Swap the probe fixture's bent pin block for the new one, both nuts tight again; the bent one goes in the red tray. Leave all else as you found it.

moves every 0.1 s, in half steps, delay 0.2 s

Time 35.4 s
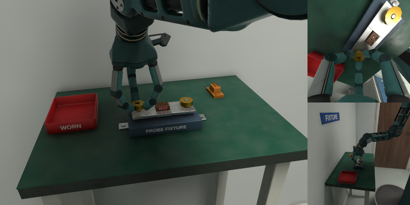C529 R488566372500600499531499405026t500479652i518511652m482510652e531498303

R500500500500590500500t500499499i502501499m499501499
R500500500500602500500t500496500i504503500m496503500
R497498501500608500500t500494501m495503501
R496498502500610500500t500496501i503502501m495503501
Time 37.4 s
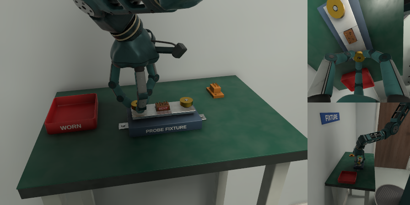C529 R488566373500600499439499421023t500481651i517510652m484509651e518491313

R501496498502396501500t500516492i479487487m519489488
R501496498502406501500t500505498i493496497m506497497
R501496498502432501500t500499500i501500500m499500500
R501498498502492501500t500499500
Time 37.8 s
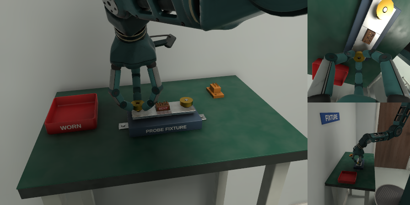C529 R488566373501600499522499402024t500480652i518510652m483510651e530498303

R501498498501550503500t500498500i501501500m499501500
R501500498499586502500t500498500i502501500m499501500
R500500500500602500500t500495500i505503500m495503500
R498500503501608498500t500494500
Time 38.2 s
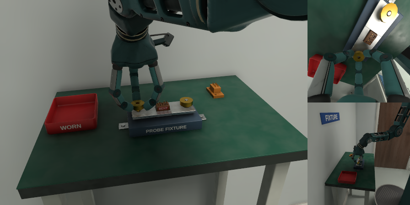C529 R488566372500600499498499400029t500477652i520511652m481511652e529497304

R498500503500610500500t500496500m496503501
R497500501500610500500
R498498499500608500500t500502500i497498500m501499501
R500498500500596500500t500508500i492495500m507496500
